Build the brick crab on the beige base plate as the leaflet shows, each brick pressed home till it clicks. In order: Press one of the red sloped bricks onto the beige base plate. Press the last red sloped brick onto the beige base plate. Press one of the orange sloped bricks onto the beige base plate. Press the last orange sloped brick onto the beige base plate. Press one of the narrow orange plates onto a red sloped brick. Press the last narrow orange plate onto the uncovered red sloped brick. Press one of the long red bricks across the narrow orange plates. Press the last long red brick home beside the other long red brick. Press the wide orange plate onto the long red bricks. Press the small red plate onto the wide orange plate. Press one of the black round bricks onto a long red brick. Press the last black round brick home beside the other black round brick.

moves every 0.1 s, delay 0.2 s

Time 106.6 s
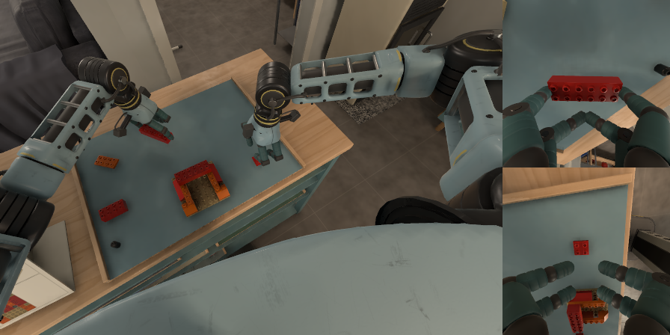C564 R502633329490599496540500409027t519479609i519522609m481521609r481479609e580559316 L427635353509598519410500543088t519550631i519446631m481494624r481505623e405583267 E481563

L528491462499552500500
L528494463499553500500
L529496463499553500500
L529498463499553499500
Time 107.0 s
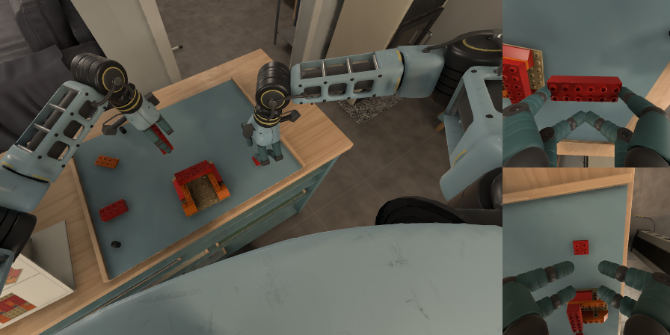C564 R502633329490599496540500409027t519479609i519522609m481521609r481479609e580559317 L436628341516598512444499583088t519550631i519445631m481494624r481505624e400584263 E481563

L529499462499553499500
L529500463499552499500
L529500463499552500500
L529500463499552500500
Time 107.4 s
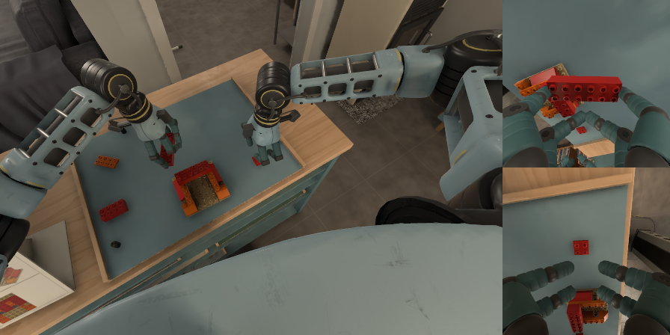C564 R502633329490599496540500409027t519479609i519522609m481521609r481479609e580559317 L445627329520598501498499600088t519550631i519445631m481494624r481505624e398583262 E481563

L529500463499552500500
L529500464499552500500e509502507
L526500466499547500500
L522502470499539500500
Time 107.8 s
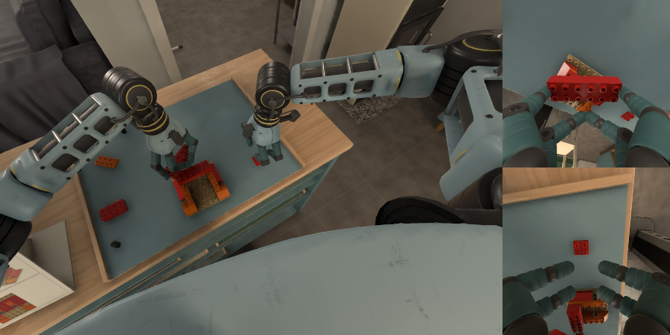C564 R502634329490599496540500409027t519479609i519522609m481521609r481479609e580559317 L455627317517598490553500585088t519550631i519445631m481494624r481505624e399583263 E481563

L516506479500526500500
L510509487500514500500
L504509493500506499500
hold
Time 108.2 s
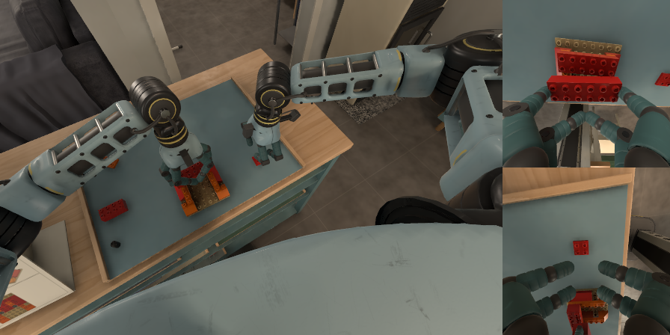C564 R502633329490599496540500409027t519479609i519522609m481521609r481479609e579559317 L462628307510598483586500552088t519550631i519445631m481494624r481505624e401583265 E481563

hold
hold
L500499499
hold
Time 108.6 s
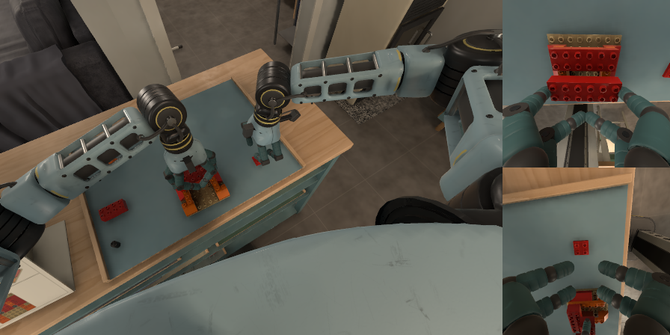C564 R502633329490599496540500409027t519479609i519522609m481521609r481479609e580559317 L463630306510598482588500547088t519550631i519445631m481494624r481505624e401584264 E481563

hold
L499502500500499501500
L499505500
L499507500
L499509499
L499510499
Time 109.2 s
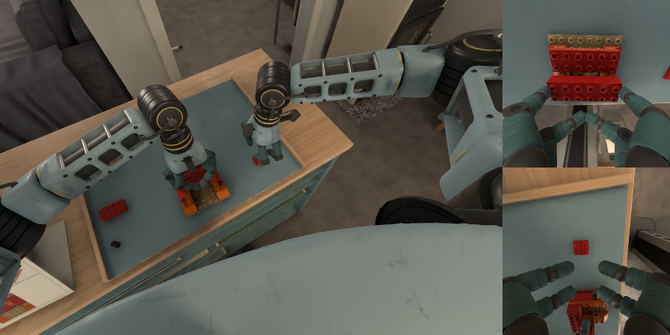C564 R502633329490599496540500409027t519479609i519522609m481521609r481479609e580559317 L463631306509598482588501548088t519550631i519445631m481494624r481505624e402584264 E481563

L500510498
L500509499
L500508499
L499507499
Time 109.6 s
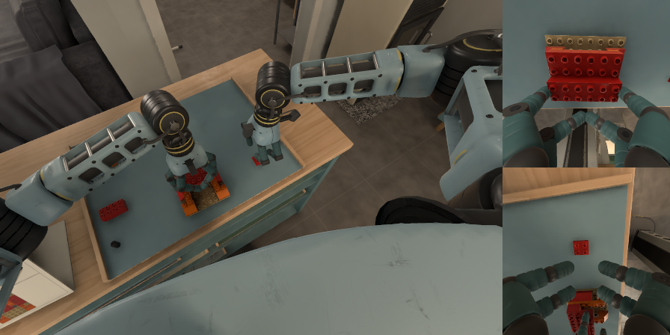C564 R502633329490599496540500409027t519479609i519522609m481521609r481479609e580559317 L463634306509598482588501548088t519550631i519445631m481494624r481505624e402585264 E481563

L499505499
L500503498
L501501498
L502500499
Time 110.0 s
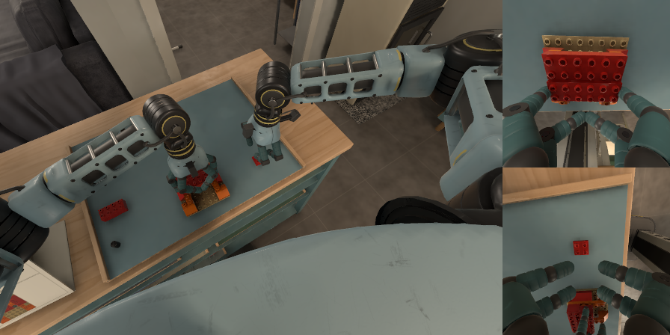C564 R502633329490599496540500409027t519479609i519522609m481521609r481479609e580559317 L463637306509598482588501548088t519550631i519445631m481494624r481505624e402586263 E481563

L501500501
L500500501
L498500500
L497500498
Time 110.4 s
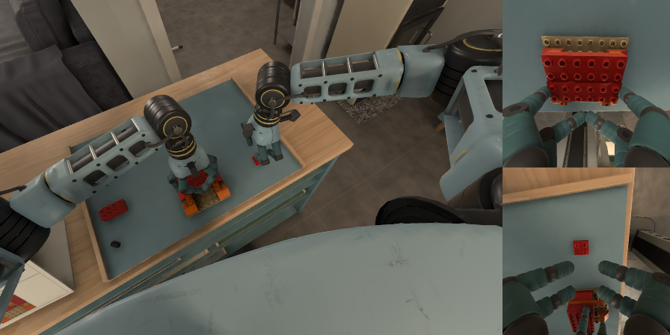C564 R502633329490599496540500409027t519479609i519522609m481521609r481479609e580559317 L463637306509598482588501548088t519549631i519445631m481494624r481505624e402586264 E481563

hold
hold
L500501499
L501504499
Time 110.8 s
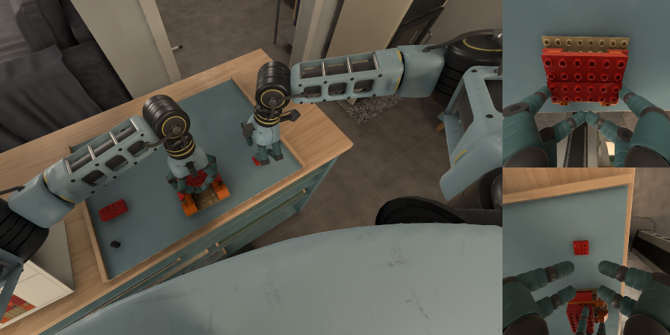C564 R502633329490599496540500409027t519479609i519522609m481521609r481479609e579559317 L462637306509598482588501548088t519550631i519445631m481494624r481505624e402586263 E481563

L501508499
L501511498
L500513498
L500511498
L500509498
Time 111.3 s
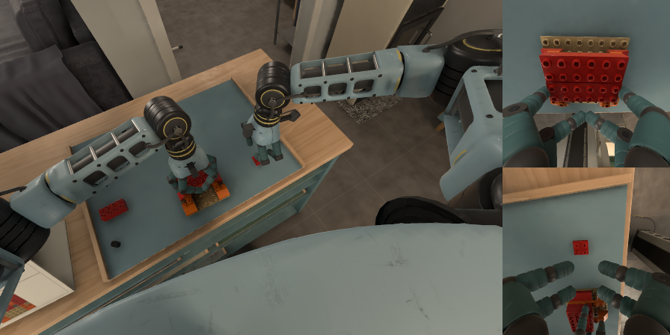C564 R502633329490599496540500409027t519479609i519522609m481521609r481479609e579559317 L463638307509598482588501548088t519549630i519444630m481494624r481505624e402586264 E481563

L499504498
L499499499
L499498499
hold
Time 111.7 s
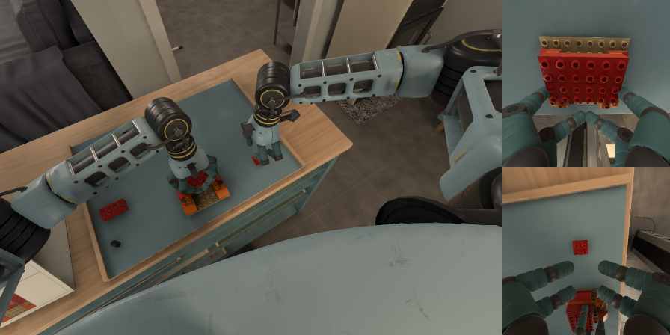C564 R501633329490599496540500409027t519479609i519522609m481521609r481479609e579559317 L462638307509598483588500548088t519549630i519444630m481494624r481505624e402586264 E481563

hold
hold
L500498498t500482500i500530501m500505498r500496498
Lt499500500i500499500m500501500r500501500
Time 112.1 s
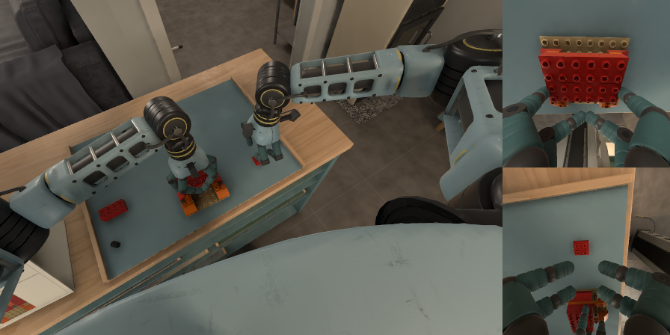C564 R502633329490599496540500409027t519479609i519522609m481521609r481479609e580559317 L463638307509598482588500548088t519549630i519444630m481494624r481505624e402586263 E481563

Lt500502500i500498500m500498500r500502500
L500498499t500504500i500496500m500496500r500504500
L500497499t500509500i500492500m500482504r500518504
L500496499t500519500i500490501m500454508r500545508
L500492499t500514500i500494501m500455507r500546508
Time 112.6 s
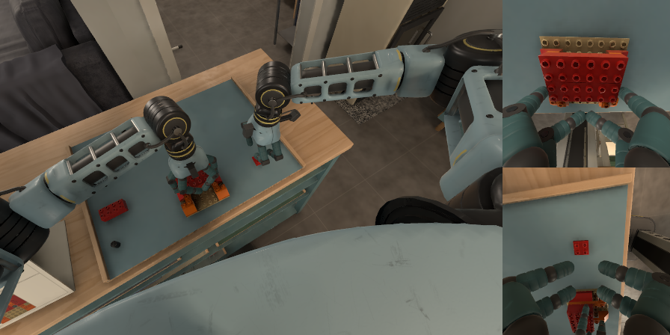C564 R502633329490599496540500409027t519479609i519522609m481521609r481479609e580559317 L463638306509598482588501548094t518551630i519441629m481492625r481507624e402586263 E481563

L498486500t500507500i500498501m500465503r500541503
L489478502501497501500t500497500i500501501m500477498r500524499
L476473506502493501500r500513498
L456478511503487502500i500503501
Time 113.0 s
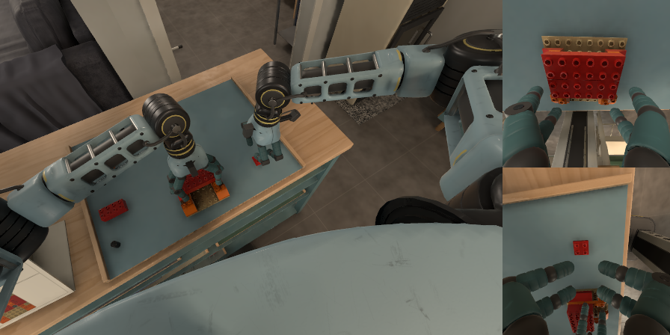C564 R502633329490599496540500409027t519479609i519522609m481521609r481479609e580559317 L463635306509598482588501548112t518567630i519432630m481450633r481550633e402585264 E481563

L439487516503482502500i500503500m500496499
L427495519504478503500i500503500
L422498521504477504500r500501500
L421499521504476504500
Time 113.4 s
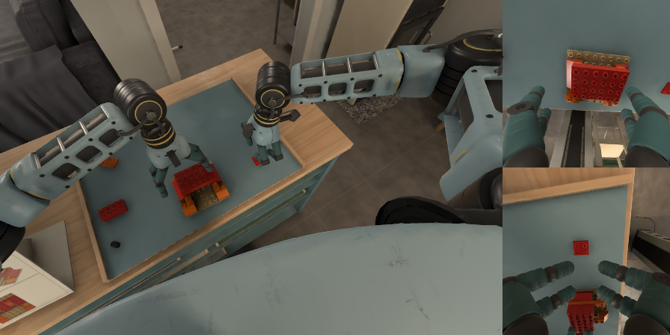C564 R502633329490599496540500409027t519479609i519522609m481521609r481479609e579559317 L451628310509599486582501557112t518564631i519435631m481438631r481562631e395581261 E481563

L421499521504476505500
L422499521504476505500
L422500521504477506500
L422502521503477506500
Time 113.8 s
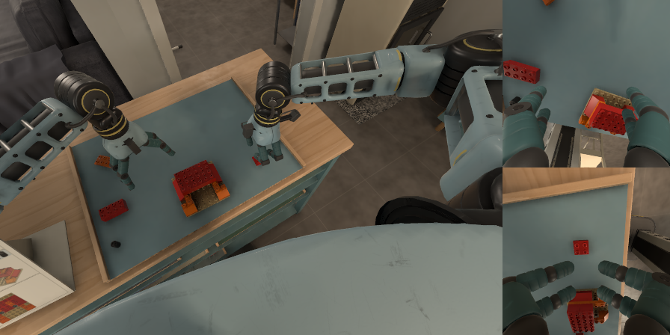C564 R502633329490599496540500409027t519479609i519522609m481521609r481479609e580559317 L427628318509599492564500577111t518564631i519436631m481437631r481563631e387577254 E481563

L424507520503477506500
L433515518503478505500
L445522514502481505500
L464525509502485505500
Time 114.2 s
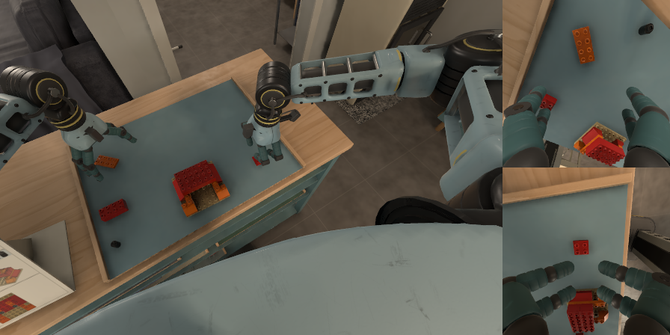C564 R502633329490599496540500409027t519479609i519522609m481521609r481479609e580559317 L402629325505600497542501591111t518564631i519436631m481437631r481563631e384574251 E481563

L480524505501489504500
L493517502
hold
hold
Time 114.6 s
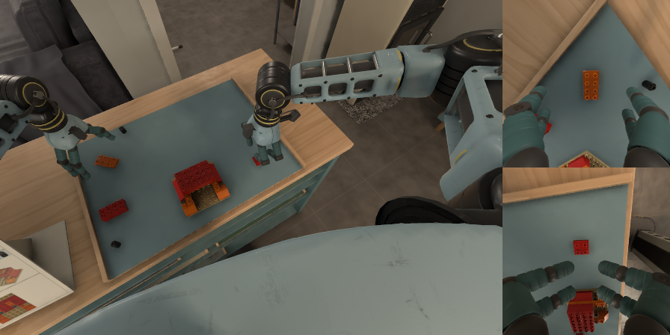C564 R502633329490599496540500409027t519479609i519522609m481521609r481479609e580559317 L387636329501600499524501597111t518564631i519436631m481437631r481563631e385575253 E481563

L501500499
hold
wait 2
Li500499500m500499500r500501500
Lt500502500i500498500m500498500r500502500
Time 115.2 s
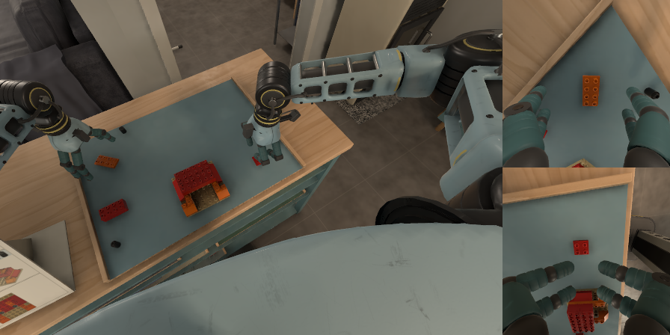C564 R502633329490599496540500409027t519479609i519522609m481521609r481479609e580559317 L386639329500600500522500598112t518565631i519435631m481436631r481565631e385575253 E481563

Lm500497500r500502500
Lr500502500
Li500499500
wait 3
L501500500t500487500i500512500m500513500r500488500
L501501501
L502502502t500487500i500512500m500512500r500489500
L502503502t500488500i500511499m500511499r500490499
L502503501t500487493i500511499m500511498r500489499
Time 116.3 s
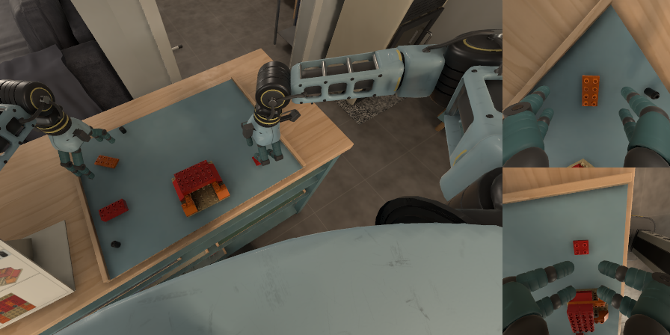C564 R502633329490599496540500409027t519479609i519522609m481521609r481479609e580559317 L386639330500600500522501598095t518554631i519443631m481444631r481557632e386575253 E481563

L501503501501501500500t500487489i500512495m500512494r500489497
L501502501t500483483i500513488m500514487r500488490
L502502502t500486486i500517483m500517483r500484484
L502502501t500495494i500514484m500514485r500485483
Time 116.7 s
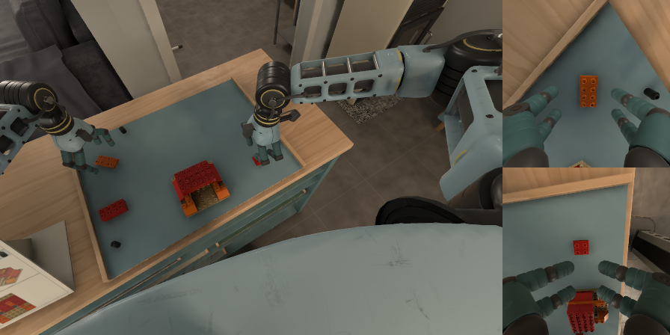C564 R502633329490599496540500409027t519479609i519522609m481521609r481479609e580559317 L387640331500600500522500598067t518539623i519456629m481457628r481545630e386576254 E481563

L502504501t500497496i500505494m500505494r500488488
L501509500i500504495m500504495r500495494
L500515500t500498499i500501499m500501499r500499500
L499519499t500494497i500510495m500509495r500493498
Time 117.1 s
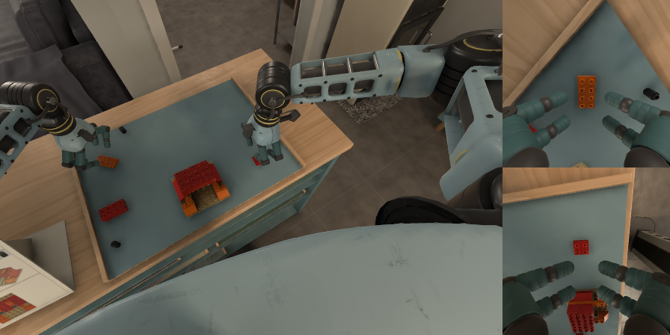C564 R502633329490599496540500409027t519479609i519522609m481521609r481479609e580559317 L387641331500600500523500597043t519529613i519470614m481471614r481529614e387576255 E481563

L499520499t500498499i500503499m500503499r500497499
L500519499t500495497i500508497m500508497r500491495
L501517499t500503501i500497500m500497501r500503499
L501514499
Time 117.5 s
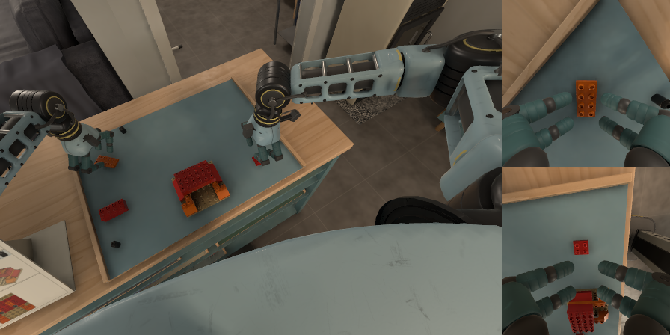C564 R502633329490599496540500409027t519479609i519522609m481521609r481479609e580559317 L387647331500600500523500597033t519525611i519476612m481476611r481524612e388578255 E481563

L500511499m500495501r500505501
L500508499
L500505499
L501503499
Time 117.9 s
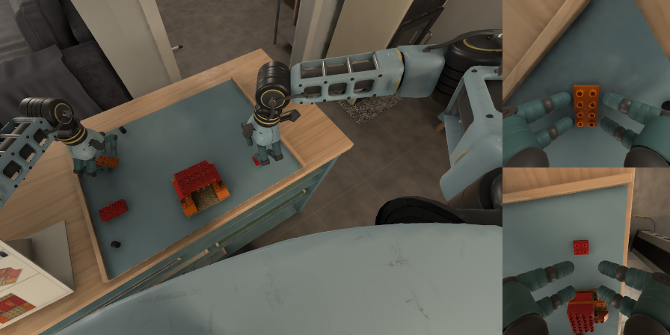C564 R502633329490599496540500409027t519479609i519522609m481521609r481479609e580559317 L387652332500600500522500597038t519527612i519473611m481474612r481527611e390580256 E481563

hold
L501500499
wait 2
Lt500497498i500503498m500503498r500497498
L501499498
Lt500497498
Lt500497499i500503499m500503499r500497499
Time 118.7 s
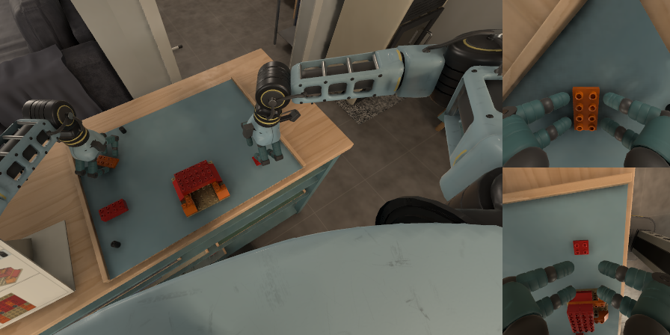C564 R502633329490599496540500409027t519479609i519522609m481521609r481479609e580559317 L387653332500600500523500597038t519527611i519473611m481473611r481527611e391580257 E481563

L501499499t500497499i500503499m500503499r500496499
Lt500495499i500504499m500504499r500495499
Lt500495500i500505500m500506500r500495500
Lt500495500i500505500m500505500r500495500
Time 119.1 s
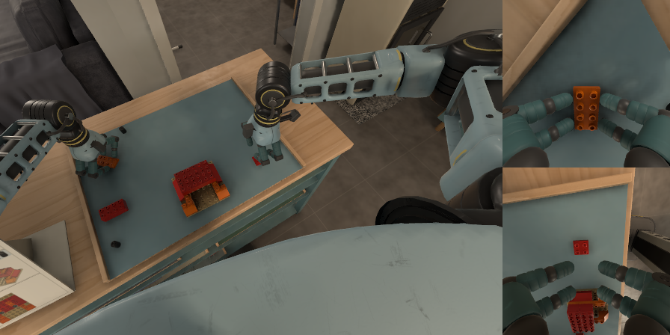C564 R502633329490599496540500409027t519479609i519522609m481521609r481479609e580559317 L387653331500600500522500597030t519523609i519477609m481477609r481522609e390580256 E481563

Lt500495500i500505500m500505500r500495500
Lt500499499i500501499m500502499r500499499
Lt500497498i500505497m500505497r500496497
hold
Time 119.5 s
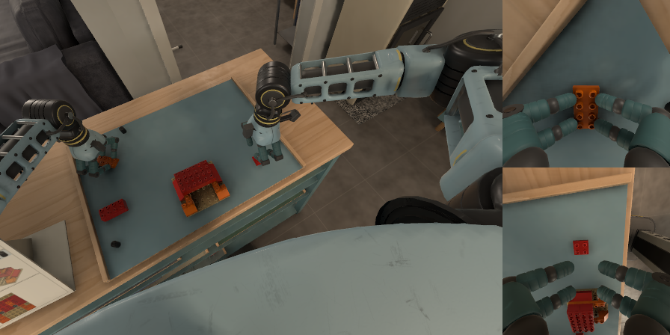C564 R502633329490599496540500409027t519479609i519522609m481521609r481479609e580559317 L387653332500600500523500597020t519518609i519481609m481481609r481518609e390580257 E481563

L500499499i500504498r500496498
L500498499
L500495499
L501492499
L501488498
L502483498
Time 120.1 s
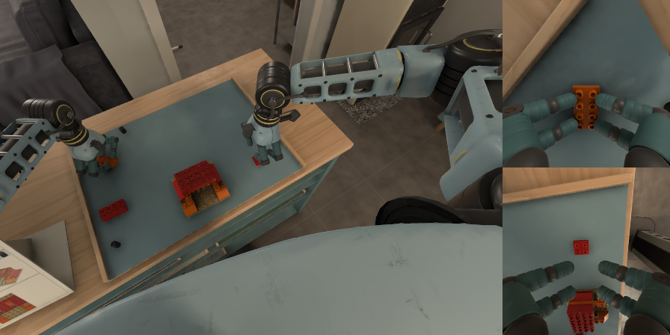C564 R502633329490599496540500409027t519479609i519522609m481521609r481479609e580559317 L387652331500600500522500597020t519518609i519482609m481482609r481518609e390580256 E481563

L506473497500499500500
L515463495500497500500e492494494
L532459491500493500500
L548461487500488500500
